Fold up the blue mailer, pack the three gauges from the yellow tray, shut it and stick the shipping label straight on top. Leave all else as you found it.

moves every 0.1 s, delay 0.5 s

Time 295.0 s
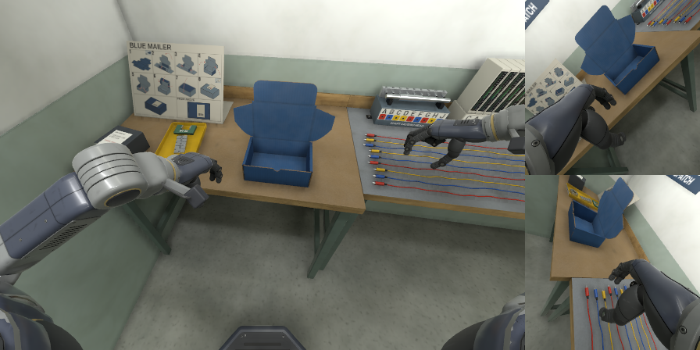C549 R607598355490599509428486568057t515511624i524583625m507583625r490540566l478539560e615585269 L466598326505599513462514409057t515489624i524417626m506417625r490460566l479461560e388591276 E500548

Le529524502
Le521516501
hold
hold
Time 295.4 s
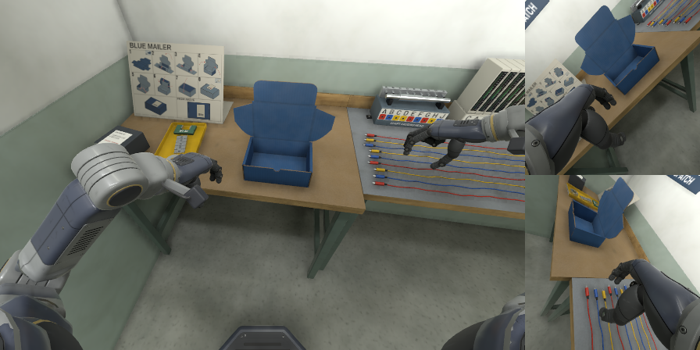C549 R607599355490599509428486568057t515511624i524583625m507583625r490540566l478539560e615585269 L466598326506599513462514409057t515489624i524417626m506417625r490460566l479461560e397602276 E500548

hold
B501502499
B503508495
B508517488
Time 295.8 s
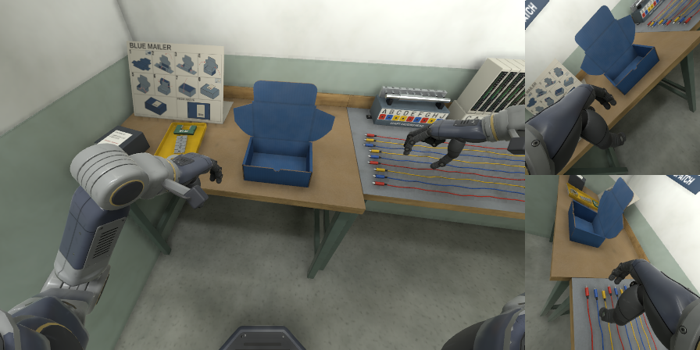C549 R607599355490599509428486568057t515511624i524583625m507583625r490540566l478539560e615585269 L466598326506599513462514409057t515489624i524417626m506417625r490460566l479461560e408612277 E500548

B513528480
B518538473
L496501500 B521546468
B525551464
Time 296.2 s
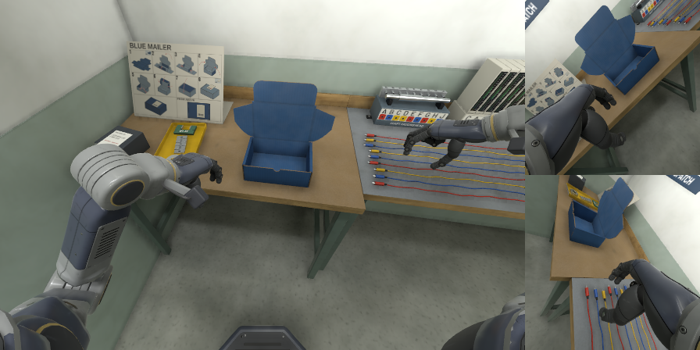C549 R607599355490599509428486568057t515511624i524583625m507583625r490540566l478539560e614585269 L466598326505599513462514409057t515489624i524417626m506417625r490460566l479461560e408612277 E500548

B527555461
B528558459
B528558458
B528557459
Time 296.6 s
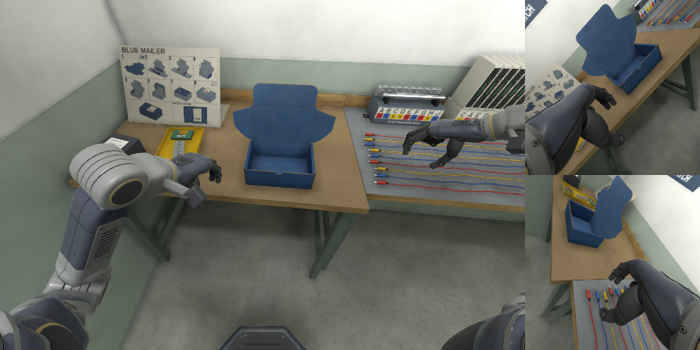C549 R606599355490599509428486568057t515511624i524583625m507583625r490540566l478539560e613585270 L465598327505599513462514409057t515489624i524417626m506417625r490460566l479461560e407612277 E500548

B526554461
B524549465
B521542470
B516535475
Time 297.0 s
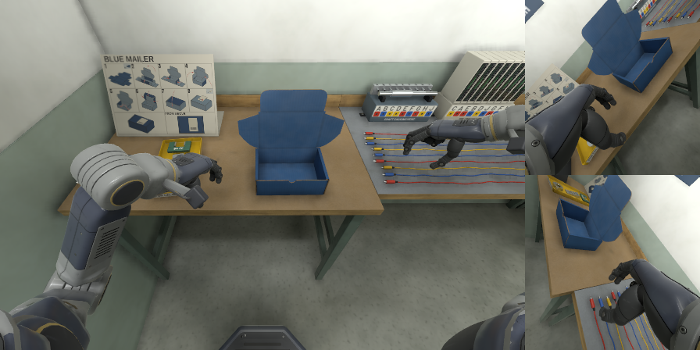C549 R607599355490599509428486568057t515511624i524583625m507583625r490540566l478539560e614585269 L466598326505599513462514409057t515489624i524417626m506417625r490460566l479461560e408612277 E500548

B511526482
B507516489
hold
hold
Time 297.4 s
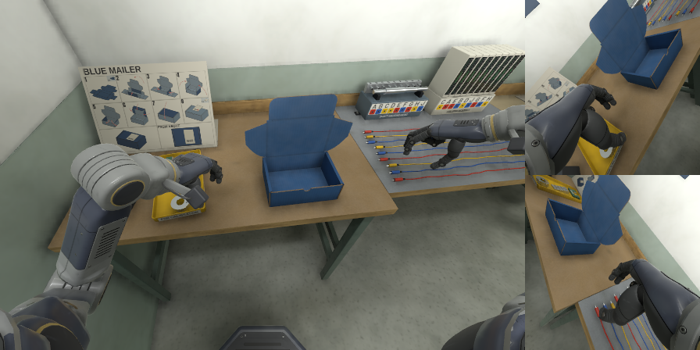C549 R607598355490599509428486568057t515511624i524583625m507583625r490540566l478539560e615585269 L466599326506599513462514409057t515489624i524417626m506417625r490460566l479461560e409612277 E500548

L499500502500502501500t500499500m500501500 B500500500
L481507516498513502500t500497500i500501500
L460513532496525503500t500490499i500504499m500504499r500499498l500499498
L450516540496531503500t500497500i500501500m500501500r500499500l500499500
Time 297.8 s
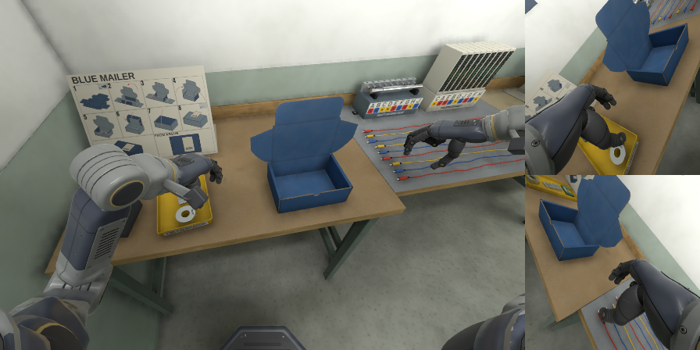C549 R607598354490599509428486568057t515511624i524583625m507583625r490540566l478539560e616585268 L466599326506599513462514409057t515489624i524417626m506417625r490460566l479461560e410612277 E500548

L451516540496532503500t500491499i500505499m500505499r500500499l500500499
L454517538497531504500t500504500i500501500m500499501r500500501l500500501
L459520534498528504500m500499501
L472529523498519503500i500498501
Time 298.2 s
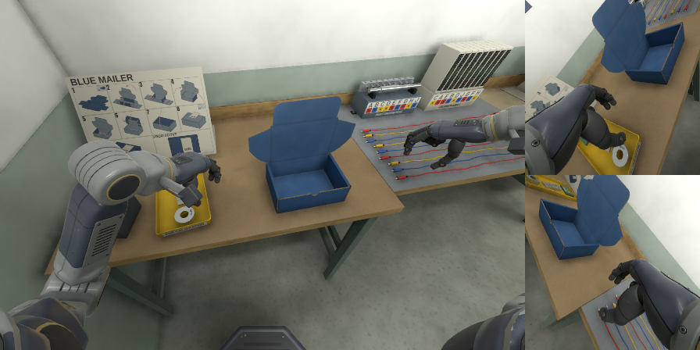C549 R607599355489599510428486568057t515511624i524583625m507583625r490540566l478539560e614585269 L462600329504599511454512412056t515488624i524417626m506418625r490460566l479461560e406612275 E500548

L485535511499510502500i500499500
L494524503500504501500
L498508500
L499501499
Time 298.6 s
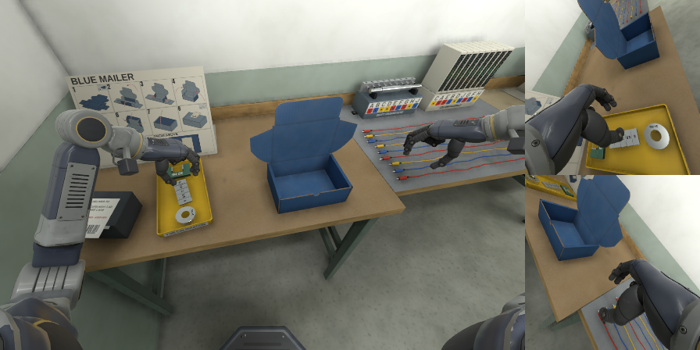C549 R607599355490599509428486568057t515511624i524583625m507583625r490540566l478539560e615585269 L442607346502600502419503442044t515481624i524422625m506422625r490460565l478461559e400605276 E500548

hold
hold
hold
L500499500
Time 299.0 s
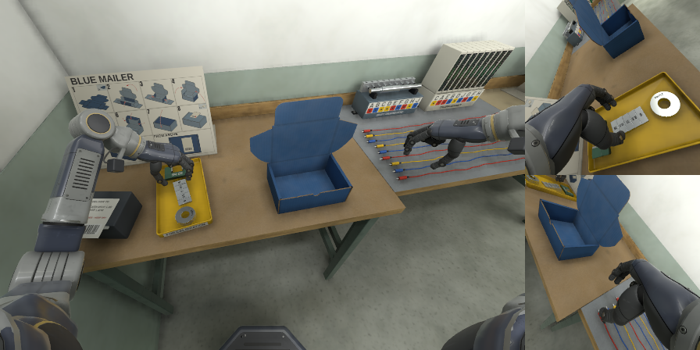C549 R607599355490599509428486568057t515511624i524583625m507583625r490540566l478539560e615585268 L434619353500600500409500459052t515486624i524420625m506420625r490459566l478461560e400603279 E500548

hold
L499499500
hold
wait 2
L500509499
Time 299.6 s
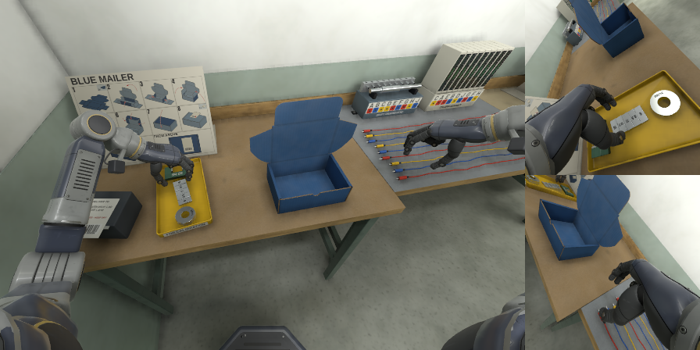C549 R607599355490599509428486568057t515511624i524583625m507583625r490540566l478539560e615585269 L434619353500600500409500459052t515486624i524420625m506420625r490459566l478461560e400604279 E500548

L499518499500499500500
L499520500
L499518499
L500517499e501505494
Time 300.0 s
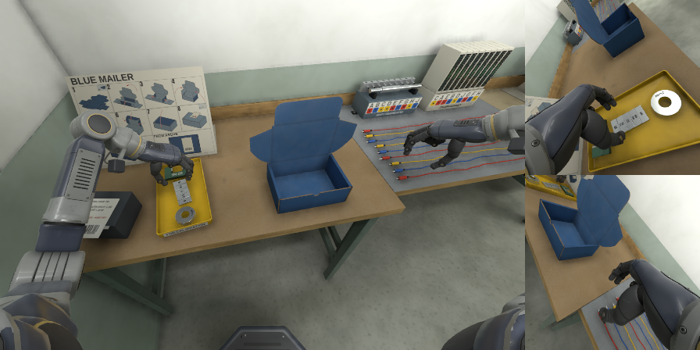C549 R607599355490599509428486568057t515511624i524583625m507583625r490540566l478539560e615585269 L434619353500600500409500459052t515486624i524420625m506420625r490459566l478461560e400603279 E500548

L500516499
L499509499
hold
hold
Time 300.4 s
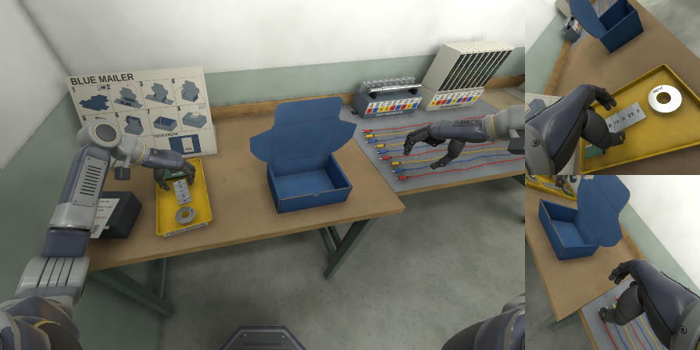C549 R607599355490599509428486568057t515511624i524583625m507583625r490540566l478539560e615585269 L433626354500600500409500458052t515486624i524420625m506420625r490459566l478461560e401606277 E500548

hold
Lt500495500i500505500m500505500
hold
Lt500495500i500505500m500505500
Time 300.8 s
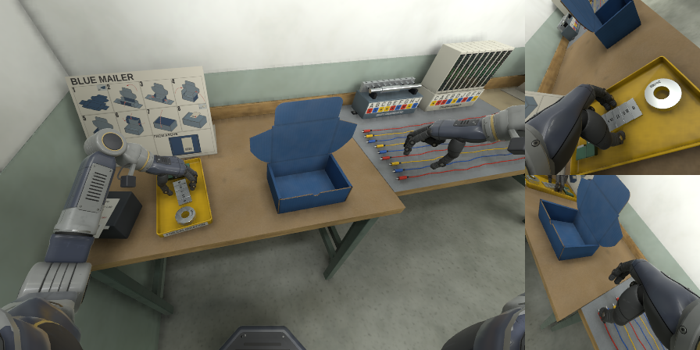C549 R607599355490599509428486568057t515511624i524583625m507583625r490540566l478539560e615585269 L433632354500600500409500458052t515486624i524420625m506420625r490459566l478461560e402608275 E500548

Lt500496500i500505500m500505500
Lt500497500i500505500m500505500
Lt500497500i500499500m500501499
Lt500496500i500502500m500503499
Lt501482496i499509498m500509497r500500498l501500498
Lt502470491i498516496m500516495r500500497
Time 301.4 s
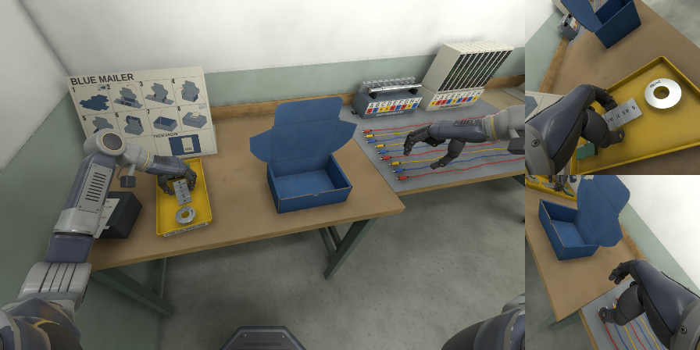C549 R607599355490599509428486568057t515511624i524583625m507583625r490540566l478539560e615585269 L433632354500600500409500458042t515482624i524425625m506425626r490459566l478461560e402608275 E500548

Lt503467489i498517496m499517494l501500497
L500496499t503466488i498518495m499518493r500500497
L500489499r500500497l500500498
L500478499m500518494l500500498
L500469499r500500497l500500498
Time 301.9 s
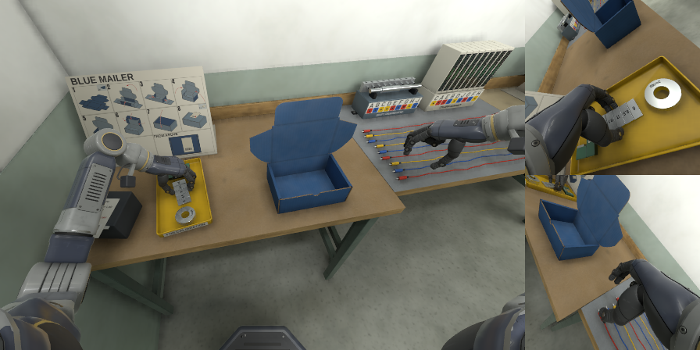C549 R607599355490599509428486568057t515511624i524583625m507583625r490540566l478539560e615585269 L433632354500600500409500458036t515479624i524428625m506428625r490459565l479461559e402608275 E500548

L500472499
L500485499r500499497l500499498
hold
hold
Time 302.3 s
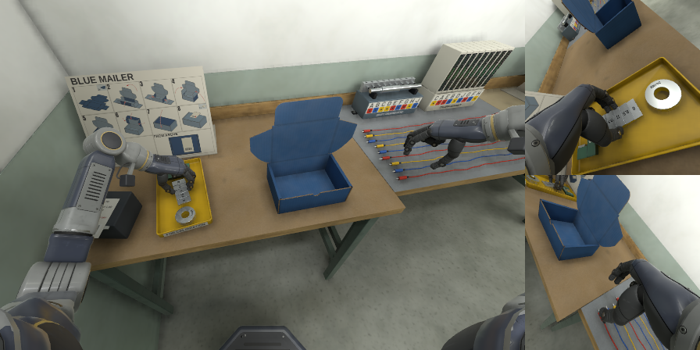C549 R607599355490599509428486568057t515511624i524583625m507583625r490540566l478539560e615585269 L433630353500600500409500458034t516478624i523429625m506429625r490460562l479461556e401608275 E500548

L520482496501502500500r499499498l500499498
L542467493501505500500
L556470490500507500500e510490521
L562482489500507500500e514493520
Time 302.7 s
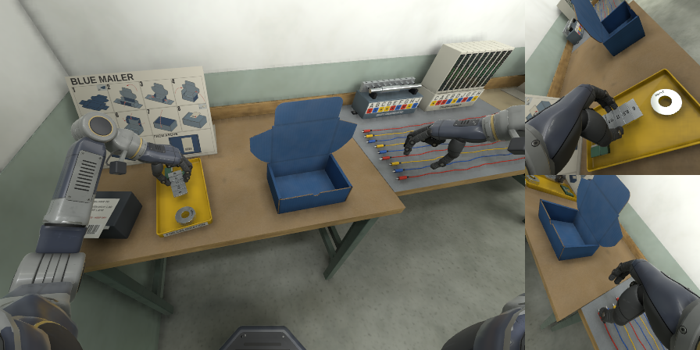C549 R607599355490599509428486568057t515511624i524583625m507583625r490540566l478539560e615585269 L433620354500600500409500458034t516478624i523429625m507429625r491459558l479460553e400604278 E500548

L564490489500508500500e519496520
L564494489500508499500e523497521
L565496490500507499500e526496522
L564496493500507500500e529493524
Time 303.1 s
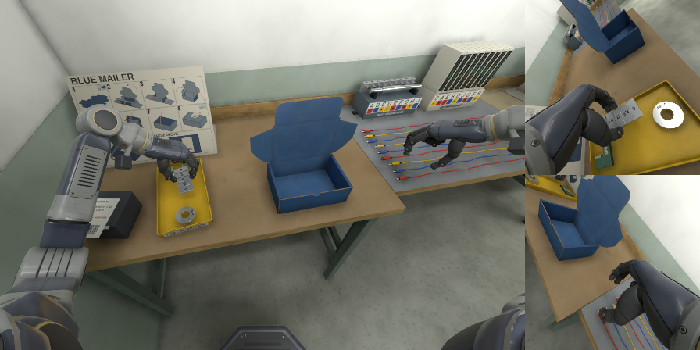C549 R607598355490599509428486568057t515511624i524583625m507583625r490540566l478539560e615585269 L443614352500600501408500461034t516478624i523429625m507429625r490458556l478459551e402602282 E500548

L562496500500505500500e532489525
L561496507e535486525
L560496512e538483524
L559496514501500499500e541481521
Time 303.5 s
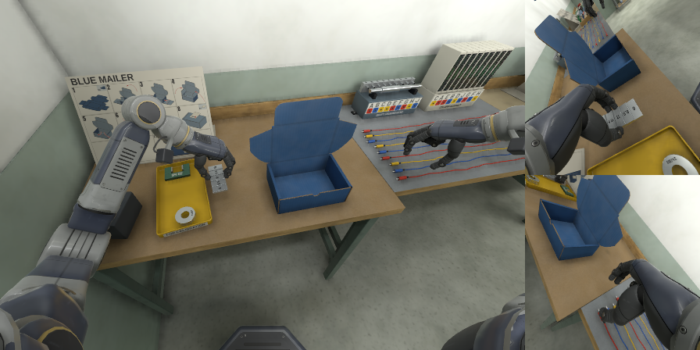C549 R607599355490599509428486568057t515511624i524583625m507583625r490540566l478539560e615585268 L474609347500600500404500474034t516478624i523429625m507429625r490458556l478459551e412599293 E500548

L558496515e544480518
L556499515e545480514
L545509512e537488507
L531520508e526498501
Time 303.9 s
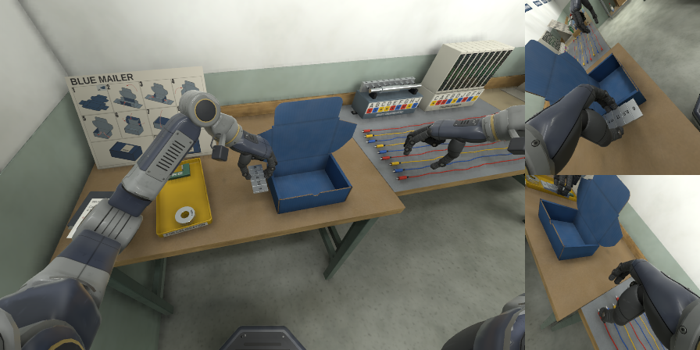C549 R607599355490599509428486568057t515511624i524583625m507583625r490540566l478539560e615585269 L498608348499600500402499479034t516478624i523429625m507429625r490458556l478459551e423595302 E500548

L514531504
L502536502
L497535501
L497530499
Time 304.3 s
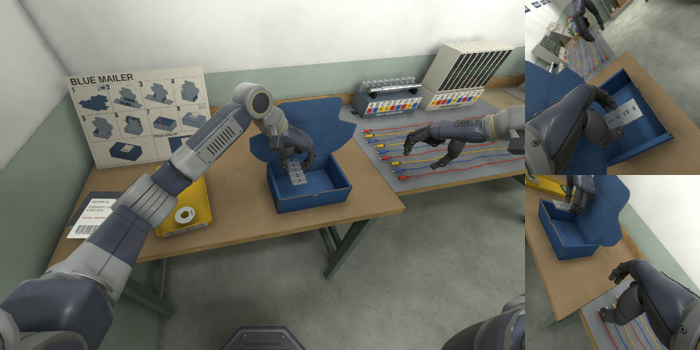C549 R607599354490599509428486568057t515511624i524583625m507583625r490540566l478539560e614585268 L527608355500600500402500480034t516478624i523429625m507429625r490458556l478459551e445586310 E500548

L498523499
L499515499
L499507499
hold
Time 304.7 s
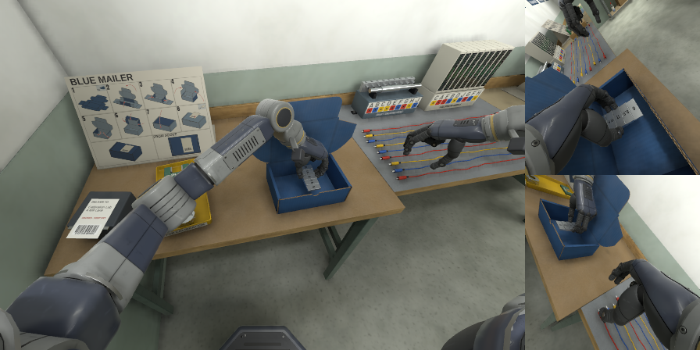C549 R607599354490599509428486568057t515511624i524583625m507583625r490540566l478539560e614585268 L533620357500600500402500479034t516478624i523429625m507429625r490458556l478459551e448589308 E500548

hold
hold
hold
hold
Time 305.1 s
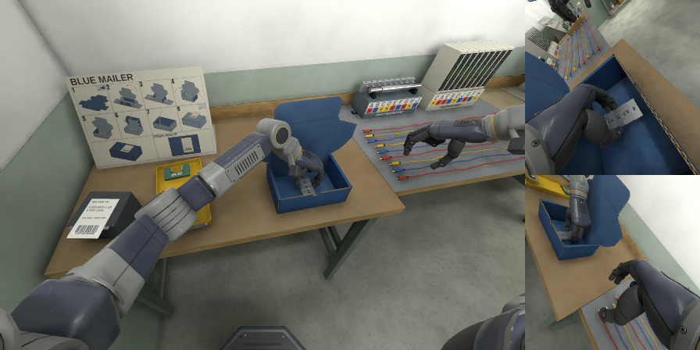C549 R607599354490599509428486568057t515511624i524583625m507583625r490540566l478539560e614585268 L533631357500600500402500479034t516478624i523429625m507429625r490458556l478459551e449595306 E500548

hold
L498497498
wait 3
L499499499t502474492i499513497m499514495r500499500
Lt500491498i500504499m500505499
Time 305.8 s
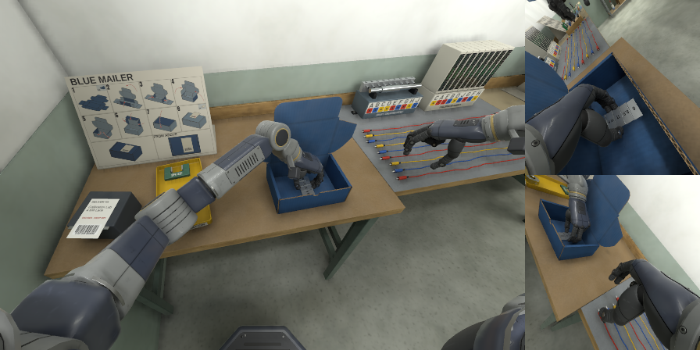C549 R607599354490599509428486568057t515511624i524583625m507583625r490540566l478539560e614585268 L533632357500600500402500479034t516478624i523429625m507429625r490458556l478459551e448595306 E500548

Lt500501500i500499500m500499500r500501500
Lt500502500i500498500m500498500r500501500
Lt500502500i500497500m500497500
Lt500503500i500496500m500496500
Lt500504500r500501502l500500503
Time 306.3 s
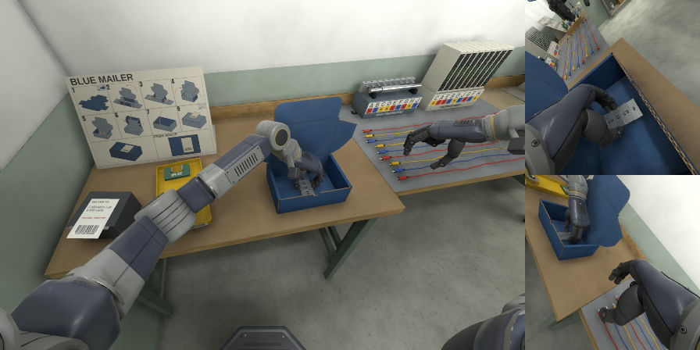C549 R607599354490599509428486568057t515511624i524583625m507583625r490540566l478539560e614585268 L533631357500600500402500479034t516478624i524429625m507429625r490458556l478459551e448595305 E500548

Lt500502500i500499500r500501506l500501503
Lr500501505l501502506
L499499499t500499500l500501503
Lr500499504l500500503
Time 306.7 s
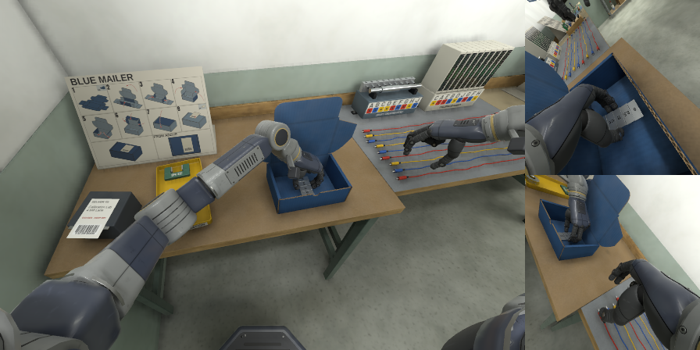C549 R607599355490599509428486568057t515511624i524583625m507583625r490540566l478539560e614585268 L533631357500600500402500479040t515481624i524427625m507426626r490459556l478459551e448595306 E500548

L499498499r500500504l500500502
Lr500500502
L499495499r500500502l501500501
L499490498l501500501
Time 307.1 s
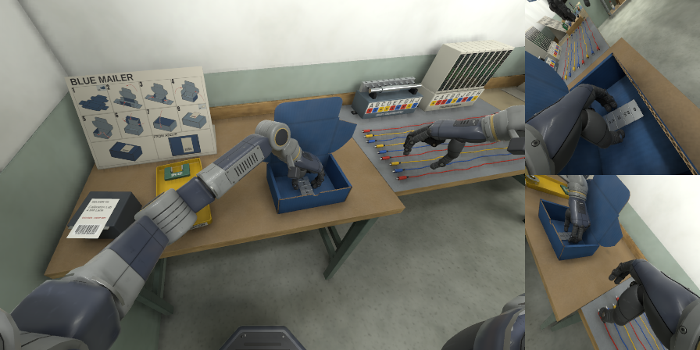C549 R607599355490599509428486568057t515511624i524583625m507583625r490540566l478539560e614585268 L533631357500600500402500479045t515484624i524424625m507423626r490460561l478460555e448595306 E500548

L499479498r500500501
L499469499e500484509
L499460499l500500501
L499459499
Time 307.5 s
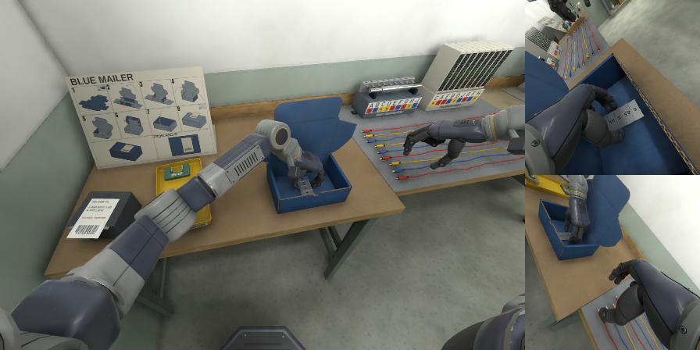C549 R607599355490599509428486568057t515511624i524583625m507583625r490540566l478539560e614585269 L533631357500600500402500479045t515483624i524424625m507423626r490460565l478461558e448595306 E500548

L499473499
L499490499
hold
hold
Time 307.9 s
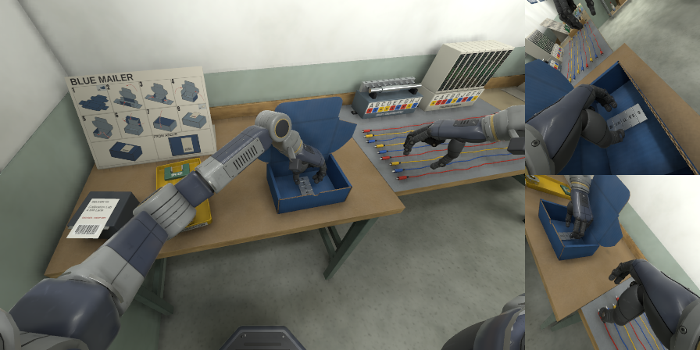C549 R607599355490599509428486568057t515511624i524583625m507583625r490540566l478539560e614585268 L533622357500600500402500479044t515483624i524424625m507423626r490460566l479461559e448591308 E500548

hold
hold
L499500499
hold
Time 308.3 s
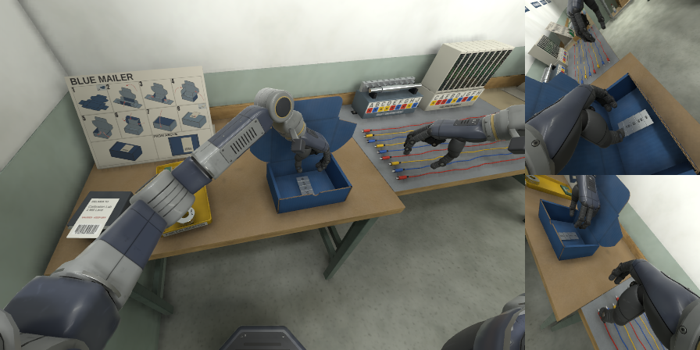C549 R607598355490599509428486568057t515511624i524583625m507583625r490540566l478539560e614585269 L533611357500600500402500479044t515483624i524424625m507423626r490460566l479461560e449586310 E500548

L499500499
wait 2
L479490493t500504500i500496500m500496499
L458483488t500512500i500487500m500488499
L443488485t500520500i500480500m500481500e457512492
L438497483t500520500i500483501m500480500e454516486
L436501482t500514500
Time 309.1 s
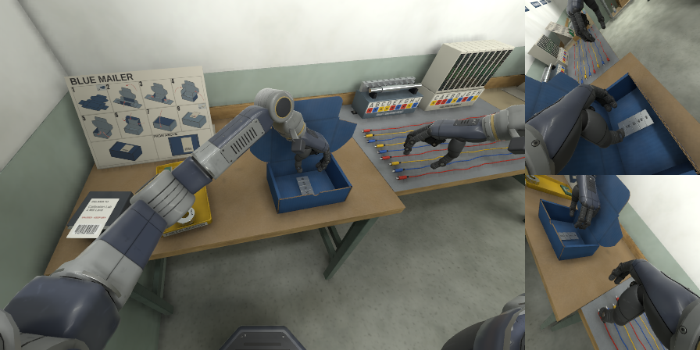C549 R607598355490599509428486568057t515511624i524583625m507583625r490540566l478539560e614585269 L533611357500600500402500479044t515483624i524424625m507423626r490460566l479461560e449586310 E500548

L436502484i500494500
L436502491
L436501499
L437501511499499501500e473499486
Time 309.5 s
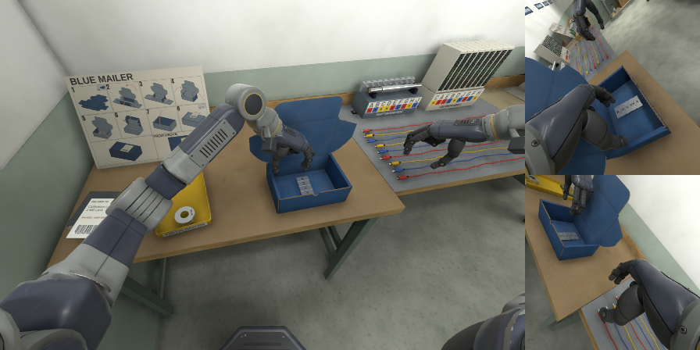C549 R607598355490599509428486568057t515511624i524583625m507583625r490540566l478539560e614585269 L515607352500600501402501479077t515499625i524407626m507407626r490460566l479461560e436589308 E500548

L438501520499498501500e477492491
L439501525499498500500e481489495
L441501526500498500500e484487498
L441501526500498500500
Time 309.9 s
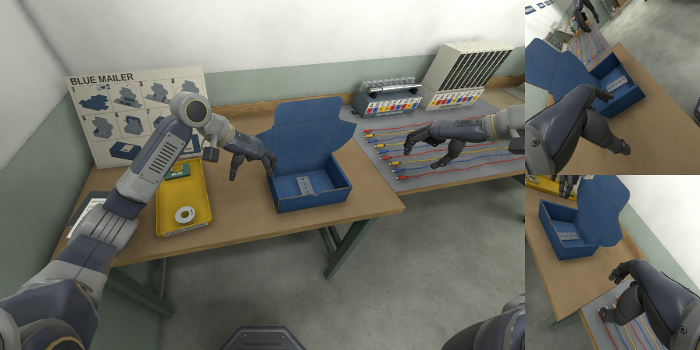C549 R607598355490599509428486568057t515511624i524583625m507583625r490540566l478539560e615585269 L487608348500600501402501479095t515508624i524399626m507398625r490460566l479461560e419597299 E500548

L441500525500498500500
L442502525500498501500
L446507523501498501500
L462520516
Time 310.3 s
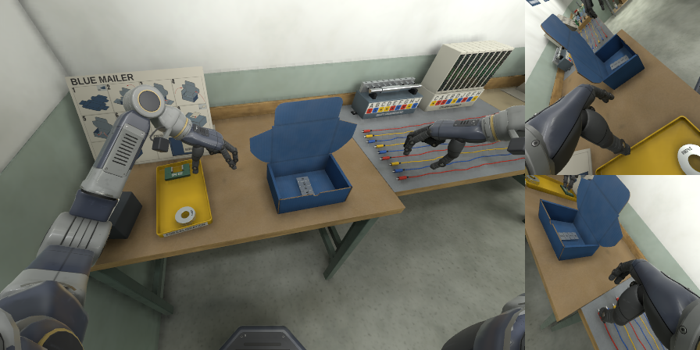C549 R607599355490599509428486568057t515511624i524583625m507583625r490540566l478539560e615585269 L461609357501600500403501476094t515508624i524400626m507398625r490460566l479461560e408596294 E500548

L480531508
L493524502500499501500
hold
hold
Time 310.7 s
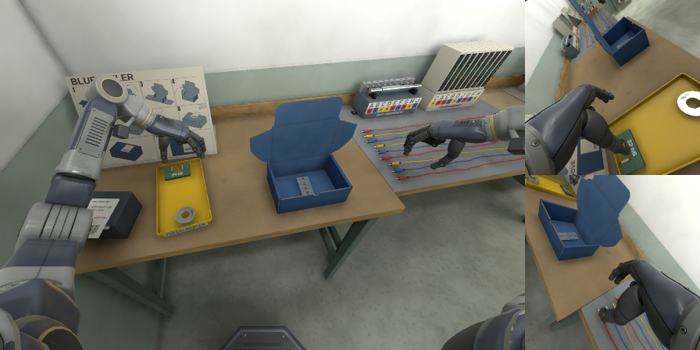C549 R607599355490599509428486568057t515511624i524583625m507583625r490540566l478539560e615585269 L436610369500600500404500474094t515508624i524400626m507398625r490460566l479461560e404589295 E500548

hold
hold
hold
hold
